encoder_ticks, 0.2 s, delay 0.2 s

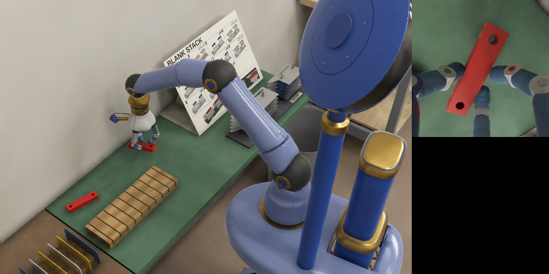R joints 6 41 4 83 -3 57 88, 596 -35 61, 0 0 -100, 0 -100 0, 25, tips 0 -27 147, 17 10 146, -11 9 147. Torso joints 516. Base. Camera -226 1026 1379, 34 -63 -70, -88 -47 -1
2121,2509,2093,2988,2014,2696,3053,25,0,-27,147,17,10,146,-11,9,147,516,0,0,2048

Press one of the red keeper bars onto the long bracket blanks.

2120,2509,2093,2984,2014,2702,3054,13,0,6,129,-14,-8,123,20,-13,121,516,0,0,2048
